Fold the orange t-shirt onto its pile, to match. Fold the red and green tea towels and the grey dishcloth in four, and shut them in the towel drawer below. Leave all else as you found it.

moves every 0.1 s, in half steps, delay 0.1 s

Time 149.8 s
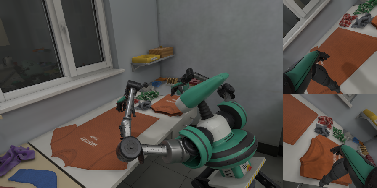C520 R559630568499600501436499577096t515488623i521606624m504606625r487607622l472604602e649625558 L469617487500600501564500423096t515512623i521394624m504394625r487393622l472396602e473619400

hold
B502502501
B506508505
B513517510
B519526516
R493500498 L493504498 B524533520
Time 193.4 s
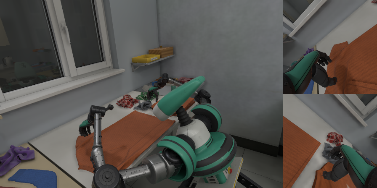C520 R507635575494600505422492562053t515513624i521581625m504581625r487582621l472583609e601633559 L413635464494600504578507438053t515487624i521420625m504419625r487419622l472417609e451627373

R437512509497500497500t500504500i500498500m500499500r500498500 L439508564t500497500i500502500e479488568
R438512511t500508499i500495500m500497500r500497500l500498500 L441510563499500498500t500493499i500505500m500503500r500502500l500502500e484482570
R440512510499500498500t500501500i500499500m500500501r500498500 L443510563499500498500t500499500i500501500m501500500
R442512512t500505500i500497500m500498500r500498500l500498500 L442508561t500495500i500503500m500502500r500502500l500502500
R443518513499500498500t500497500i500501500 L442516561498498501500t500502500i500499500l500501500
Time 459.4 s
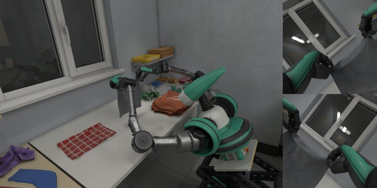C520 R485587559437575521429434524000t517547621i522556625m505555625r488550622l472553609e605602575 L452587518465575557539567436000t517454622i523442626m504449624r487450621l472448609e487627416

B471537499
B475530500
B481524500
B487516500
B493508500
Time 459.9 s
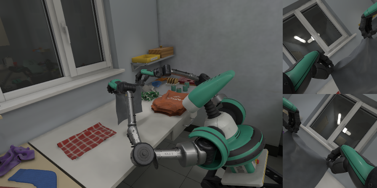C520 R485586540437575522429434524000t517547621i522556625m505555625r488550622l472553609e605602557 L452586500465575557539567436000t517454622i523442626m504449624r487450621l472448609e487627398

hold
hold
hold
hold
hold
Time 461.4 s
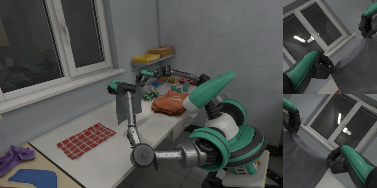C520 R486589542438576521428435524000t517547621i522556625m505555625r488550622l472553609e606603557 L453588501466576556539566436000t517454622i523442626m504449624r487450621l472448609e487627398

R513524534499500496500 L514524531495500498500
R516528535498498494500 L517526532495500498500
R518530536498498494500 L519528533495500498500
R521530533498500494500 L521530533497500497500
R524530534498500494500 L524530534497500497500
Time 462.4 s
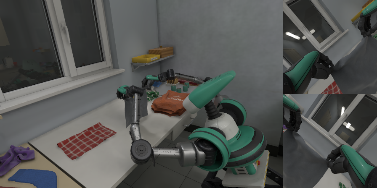C520 R497604560444581518423442526000t517547621i522556625m505555625r488550622l472553609e619612564 L463604518470581550543558431000t517454622i523442626m504449624r487450621l472448609e486629407

R526520507498500494500 L526520507495502498500
R530514495499498496500 L529516493495502498500
R538510477500496496500 L536510477497502497500
R545508468500496494500 L543508466497504497500
R546508463498496494500 L546510463495504498500
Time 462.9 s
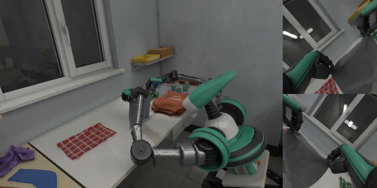C520 R505609557448584517420445525000t517548621i522557625m505555625r488550622l472553609e626615566 L472609515472583548542555428000t517454622i523442626m504449624r487450621l472448609e486630405

R542512465498496494500 L544512464494504496500
R539516468498496494500e530502499 L539516468494504496500
R536520471497496493500e530502499 L536520471494504496500
R534524472497496493500 L534522472495504498500
R534526472498496494500 L532524473495504498500
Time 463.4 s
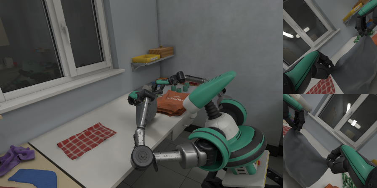C520 R516613549451586514417449523000t517548621i522557625m505555625r488550622l472553609e634616566 L482613507476586545541551424000t517454622i523442626m504449624r487450621l472448609e486631397

R532528473498496494500 L533528474494504496500
R530528473499496492500 L531530475492504497500e505502474
R529530476499496492500l500499500 L529530476492504497500e506500472
R529532476497496493500 L530532478492504497500
R527534477496496491500 L530534478492504495500
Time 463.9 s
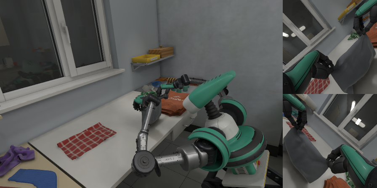C520 R524621542456589511414454521000t517548621i522557625m505555625r488550622l472552609e640619566 L490622501479589540540545420000t517454622i523442626m504449624r487450621l472448609e488633391

R528536478498496490500 L528536478492504495500
R526538479498496490500 L524536480492504497500
R524536480497498493500 L524536480492504497500
R521532481497498493500 L523532482492502497500
R520530484499498492500 L520530486494502496500
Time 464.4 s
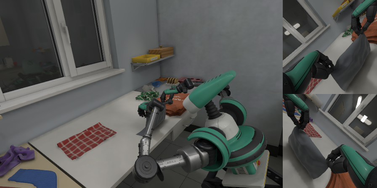C520 R530631537462592508410461520000t517548621i522557625m505555625r488550622l472552609e644622566 L497631495483592535539539416000t517454622i523442626m504449624r487450621l472448609e489635386

R515524488500498494500 L515522488495502498500
R510516492499498496500 L510516492
L505508496497500499500
R502502499
hold
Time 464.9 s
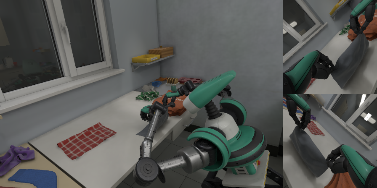C520 R533635535465593507408464519000t517548621i522557625m505555625r488550622l472552609e645623566 L499635494485593533539536415000t517454622i523442626m504449624r487450621l472448609e490636384

hold
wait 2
R499504498500498500500 L501504497
R497512499501496497500 L501512497497498499500
R495520498500496496500 L500520496497494499500
R491524499498496494500 L499526496495492498500
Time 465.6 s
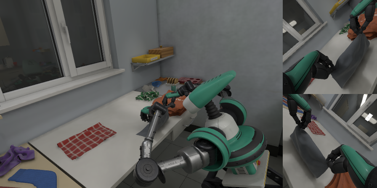C520 R532637535466594507408466517000t516548621i522557626m505555625r488550622l472552609e645624566 L499637493485594531541534415000t517454622i523442626m504449624r487450621l472448609e490636384

R488528502498498494500e489496500 L494528496494490496500
R482530505499500492500 L492530501492490497500
R478530509498502490500 L485530506490490495500e494500513
R473528513498504490500 L480528510490490495500
R472526515498506490500 L478526510492490495500
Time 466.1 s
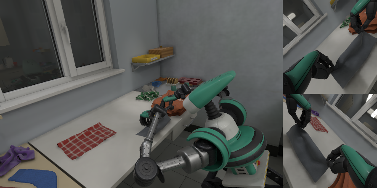C520 R527645537474596505405473518000t516548621i522557626m505555625r488550622l472552609e639623567 L496645493486596523549527417000t517454622i523442626m504449624r487450621l472448609e489637386

R472526515498506490500 L478526510492490497500
R472526515499506492500 L476526511492490497500
R471526513500508494500 L475526512494490496500
R473526513500510494500 L475526512494490496500
R473524513499510492500 L477524513494490496500
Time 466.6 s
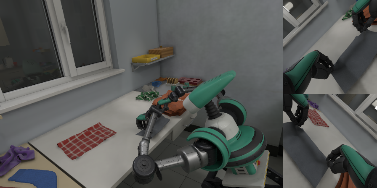C520 R520652541481598505405481524000t517548620i522557626m505555625r488550622l472552609e630622568 L490652496489598516558519421000t517454622i523442626m504449624r487450621l472448609e487639391

R475524514497508493500 L479522512494490496500
R479520512497508493500 L483520511494490496500
R485514510498508494500 L486514508494492496500
R490508506500506496500 L490508506495494498500
R495504504
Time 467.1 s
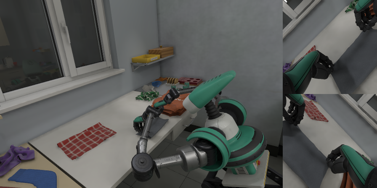C520 R515657544488599504406487531000t517549620i522557626m505555625r488550622l472552609e623622568 L486657499492599510564513424000t517454622i523442626m504449624r487450621l472448609e486640396

L500502500
R500500500500500500500 L502500499
hold
hold
R498504501499502498500 L499506503499498498500
R494510502499504496500 L497512503497496497500
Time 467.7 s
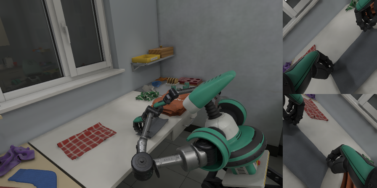C520 R515657544488599504406488531000t517549620i522557626m505555625r488550622l472552609e622622567 L485657499492599509565512425000t517454622i523442626m504449624r487450621l472448609e486640397

R491516504498506494500 L493516505496496495500
R491514505499506496500 L493514505497496497500
R494508502 L497508503
hold
hold
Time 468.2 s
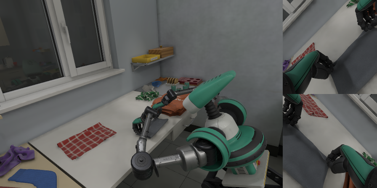C520 R513660545491600503407491535000t517549620i522557626m505555625r488550622l472552609e619622567 L484660500494600507567509426000t517454622i523442626m504449624r487450621l472448609e486641399

hold
R500500500499500498500t501514493i498485494m500495497r500501500l500502500 Lt501482491i497516494m500503499r500499501l500498500
Rt500500499i498495497m500503499r500508500l498508501 Lt499497497i498505497m500495500r500491501l499494500
Rt499483503i498507499m500511500r500514500l500513500 Lt498515502i498494499m500488501r500487501l500488500
Rt499477504i499511500m500512501l501514500 Lt498521502i499490499r500484500l500486500
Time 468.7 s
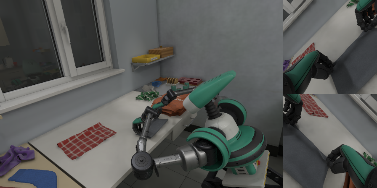C520 R513661545492600503407492535000t515546620i521559625m504559624r488558622l471559610e619622567 L484660500494600507567509426000t516456621i521441625m504444624r487443622l471442609e486641399

Rt499475504i499511500m500511501r500508499 Lt499523503i500489500m500486502l501489500
Rt499488502i500506501m500505501r500507500l501507499 Lt500511501i500494500m500492501r500493499l501492500
R502498499t500497500r500505500 Lm500496500
Rt500501500l500502500 Lt500499500
R498494501t500499500i500502500m500502500r500504500l500504500 L498494501t500502500i500497500m500497500r500497500l500496500
